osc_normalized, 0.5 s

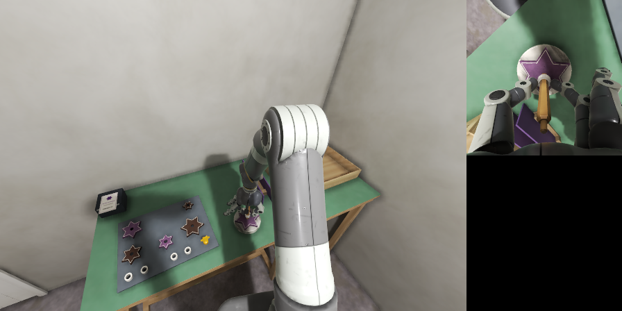R 524 -1 78, -1 0 -100, 39 92 0, 23, tips 0 -24 175, 30 103 173, 0 22 177, -30 103 173. Base. Camera 25 144 854, 77 -11 -63, -15 -99 0

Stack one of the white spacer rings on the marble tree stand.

[-0.001, 0.002, -0.111, 0.000, 0.000, 0.000, 0.67, 0.000, -0.039, 0.007, 0.000, -0.032, 0.027, 0.000, 0.050, 0.013, 0.000, -0.032, 0.027, 0.000, 0.000, 0.000]
